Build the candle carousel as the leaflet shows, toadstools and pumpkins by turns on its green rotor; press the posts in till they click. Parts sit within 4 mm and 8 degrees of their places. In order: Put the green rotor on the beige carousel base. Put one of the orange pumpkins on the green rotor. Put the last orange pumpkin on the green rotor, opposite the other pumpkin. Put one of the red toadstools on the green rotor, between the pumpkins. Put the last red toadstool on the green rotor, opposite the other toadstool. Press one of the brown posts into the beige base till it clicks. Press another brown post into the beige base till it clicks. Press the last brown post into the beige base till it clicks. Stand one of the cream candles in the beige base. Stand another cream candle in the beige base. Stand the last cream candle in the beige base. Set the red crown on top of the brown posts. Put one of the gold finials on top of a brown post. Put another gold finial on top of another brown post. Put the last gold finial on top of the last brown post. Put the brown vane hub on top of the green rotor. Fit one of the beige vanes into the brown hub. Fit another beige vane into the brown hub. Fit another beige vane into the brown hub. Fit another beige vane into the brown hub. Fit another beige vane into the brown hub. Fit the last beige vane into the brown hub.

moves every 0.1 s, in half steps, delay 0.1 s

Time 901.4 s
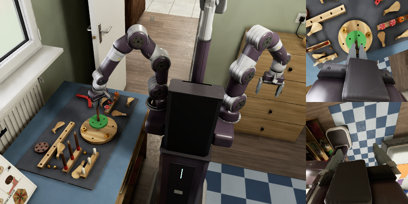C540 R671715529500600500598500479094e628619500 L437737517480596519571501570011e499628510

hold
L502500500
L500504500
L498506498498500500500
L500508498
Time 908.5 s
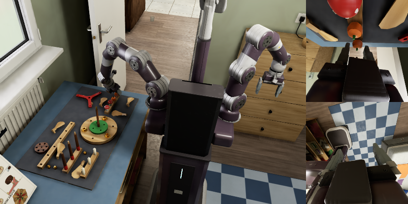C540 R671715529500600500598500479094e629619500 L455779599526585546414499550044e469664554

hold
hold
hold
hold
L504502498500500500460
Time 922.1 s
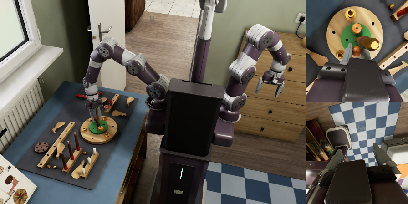C540 R671715529500600500598500479094e629619500 L433771522514592463407499463029e461655533

L502504498
L500508498498500502500
L498510500
L500510500498500500500
L502510500
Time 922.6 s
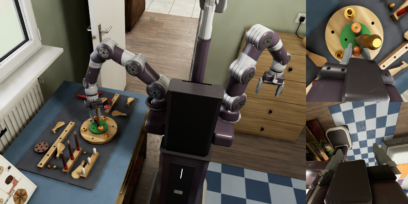C540 R671715529500600500598500479094e629619500 L432772522514591462407498463029e461656534

L504510498
L504510498500500502500
L504510498
L506514499
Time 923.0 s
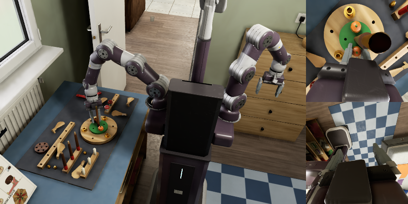C540 R671715529500600500598500479094e629619500 L432774522514591461407498463029e460657534

R502502498 L504502498
hold
L504502498
hold
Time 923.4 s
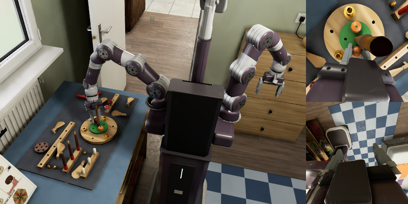C540 R671715528500600500598500479094e629619500 L432774522514591461407498463029e460658534

hold
hold
L504490498
L504480498
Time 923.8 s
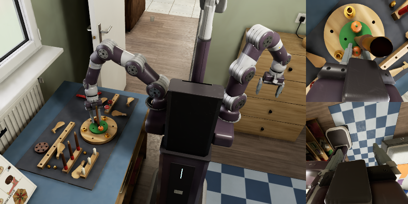C540 R671715528500600500598500479094e629619500 L432774522514591461407498463029e460657534

L504484498
L504494498
hold
hold
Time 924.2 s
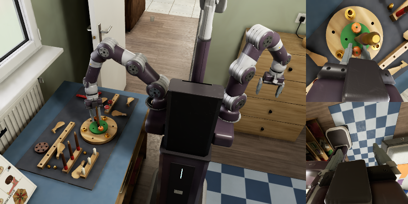C540 R671715528500600500598500479094e629619500 L432771522514591461407498463029e461655534

L502504498
L502508498
L502510498
L502510498
L502510498
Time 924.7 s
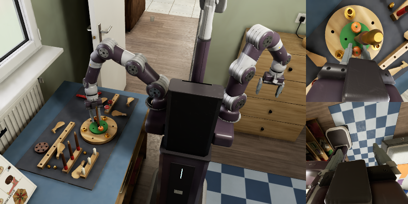C540 R671715528500600500598500479094e629619500 L432772522514591461407498463029e461656534

L504510498
L506510499
L506510499
L506514499
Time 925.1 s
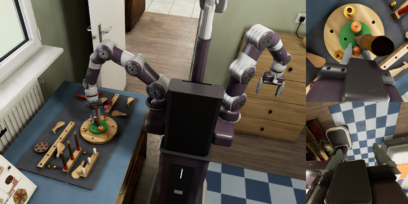C540 R671715528500600500598500479094e629619500 L432774522513591461407498463029e460657534

R502502498 L504502498
hold
L504502498
hold
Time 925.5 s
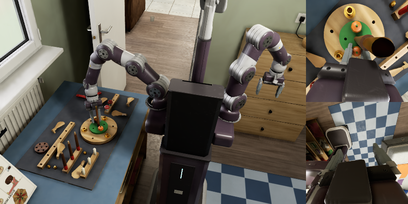C540 R671715528500600500598500479094e629619500 L432774522514591461407498463029e460658534

hold
hold
L504490498502500500500
L504480496
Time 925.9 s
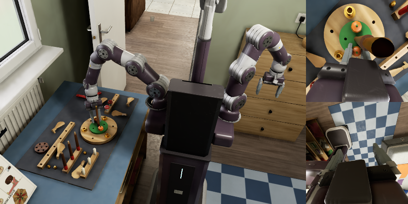C540 R671715528500600500598500479094e629619500 L432774522513591461407498463029e460657534

L504484496
L504494498500500502500
hold
hold
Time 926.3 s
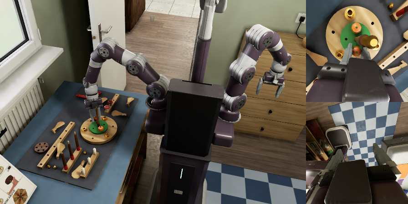C540 R671715528500600500598500479094e629619500 L432771522513592462407498463029e462655533

hold
L502504498
L502510500498500500500
L502512500
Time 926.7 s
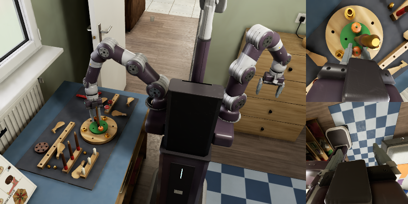C540 R671715528500600500598500479094e629619500 L432771522513592462407498463029e461655533

L502510498
L504510498
L504510498
L504510498
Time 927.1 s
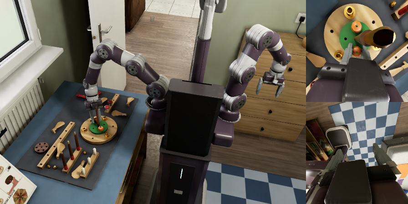C540 R671715528500600500598500479094e629619500 L432774522513591462407498463029e460657534

L504512498
R502504498 L504502498
R502502498
L504502498
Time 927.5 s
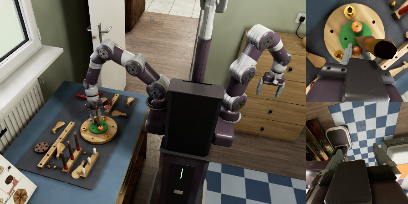C540 R671715527500600500598500479094e629619500 L432774522513591462407498463029e460657534

hold
hold
hold
L504490498
L504480498
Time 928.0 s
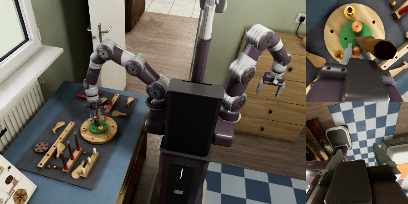C540 R671715527500600500598500479094e629619500 L432774522513591462407498463029e460657534

L502484498
L502494498
hold
hold
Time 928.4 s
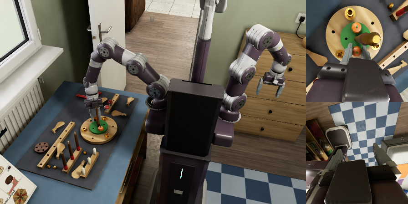C540 R671715527500600500598500479094e629619500 L432771522513591462407498463029e461655534

L506492499500498502500
L506486499500496502500
L506498497
L505512492498496500500
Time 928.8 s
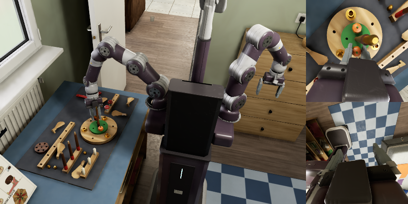C540 R671715527500600500598500479094e629619500 L433769522513592462408497461029e462654533

L503512494
L502506498500500502500
hold
hold
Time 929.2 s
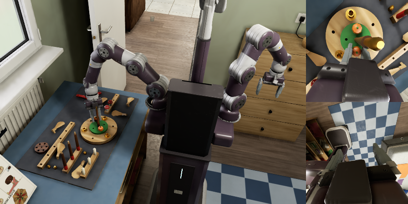C540 R671715527500600500598500479094e629619500 L433771521513591462408497460029e461655533

hold
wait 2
L502504498500500500500
L502510498500500498500
L502512498
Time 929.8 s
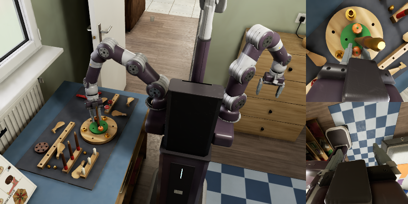C540 R671715527500600500598500479094e629619500 L433771521513591462408497460029e461655533

L502510498
L504510498
L504510498
L504510500
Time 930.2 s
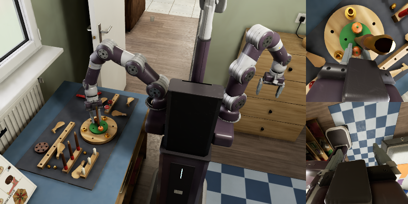C540 R671715527500600500598500479094e629619500 L433774521514591462408498460029e460657533

L504510498
L502508498
L502508498
hold
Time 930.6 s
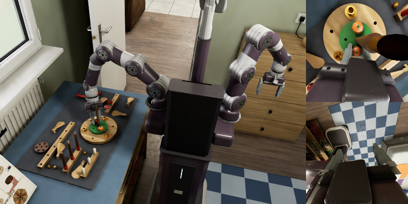C540 R671715527500600500598500479094e629619500 L433776521514591462408498460029e459659534

hold
hold
L502502498500500500510
L502498498
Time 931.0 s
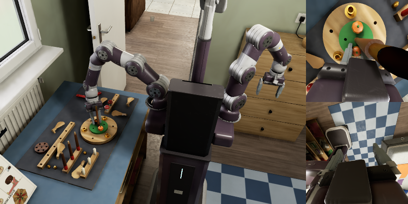C540 R671715527500600500598500479094e629619500 L433776521514591462408498460029e459659534

L502478498
L504458498
L508452505
L508456517500504500500
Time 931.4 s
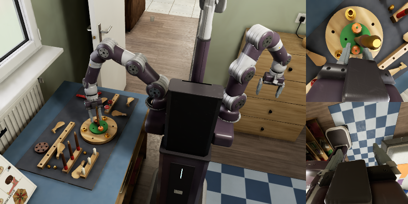C540 R671715527500600500598500479094e629619500 L433770522514591462408498460039e461655533

L514468540504514498500
L521482565506524497500
L526488589509536495500
L533492606513546495500
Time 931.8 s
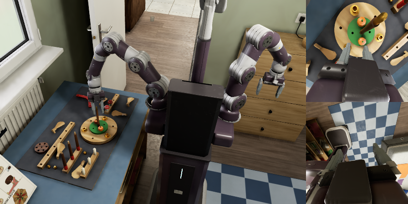C540 R671715527500600500598500479094e629619500 L435764533510593463404500473039e467649537

L536494613515554496500
L536496615513558495500
L536498615510560497500
L536498615510560499500
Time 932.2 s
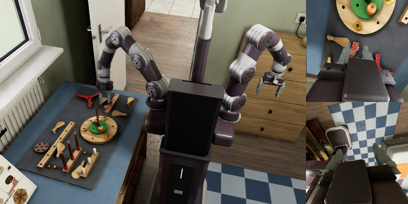C540 R671715527500600500598500479094e629619500 L442762558499595470401504515039e476647549

L536498615510562499500
L536500615508562501500
L536502615504562502500
L534500616502562502500
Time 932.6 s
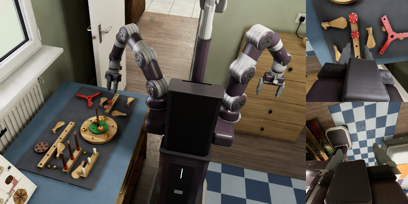C540 R671715528500600500598500479094e629619500 L449761583486597478418502558039e486648561

L536502617502558504500
L536506613502554504500
L532512598500544504500
L527516581500534504500
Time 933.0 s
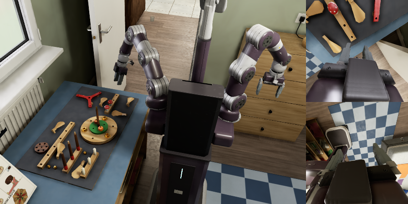C540 R671715528500600500598500479094e629619500 L455762608476596485449500586039e495653572

L520520557500522504500
L512520534502512502500
L507514513
hold
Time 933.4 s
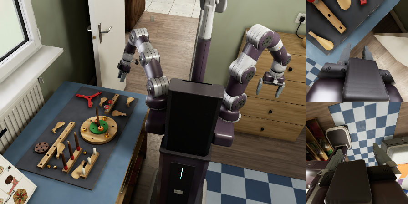C540 R671715528500600500598500479094e629619500 L459766620472595488462500593039e499661579

hold
hold
B499500500
B492500500
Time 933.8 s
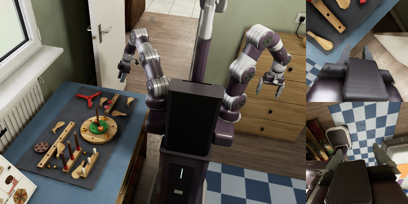C540 R671715528500600500598500479094e629619500 L459766620472595489462500593039e499661579

L502500496 B480500500
B466501500
B454501500
B446501500
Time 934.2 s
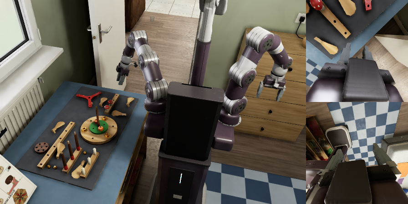C540 R669715518500600500598500479094e626619491 L456766610472595489462500593039e497661570

B441501499
B441501499
B446501500
B453501500
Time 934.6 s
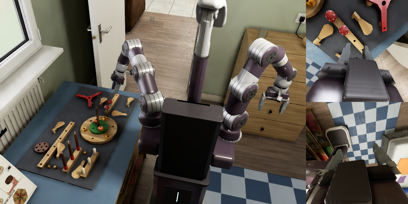C540 R663715492500600501598500479094e621619467 L450766584472595489462500593039e491661547

B464501500
B477500500
hold
hold
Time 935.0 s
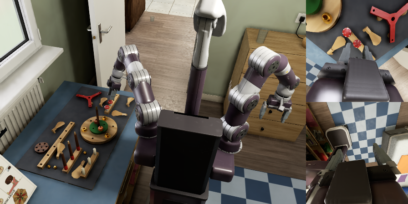C540 R659715478500600501598500479094e618619452 L447765571472596489462499593039e488661531

hold
hold
hold
hold
